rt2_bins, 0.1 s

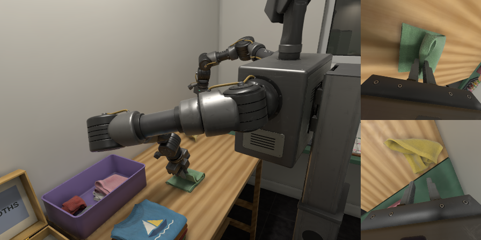R 650 -398 186, 13 -4 -99, 96 -24 14, 31. L 396 105 54, 4 -43 -90, 8 -90 43, 11. Base. Camera -161 784 662, 59 -71 -37, -78 -63 -4

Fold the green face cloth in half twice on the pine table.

0 128 128 128 128 128 128 184 128 130 126 128 128 128 235 128 128 128
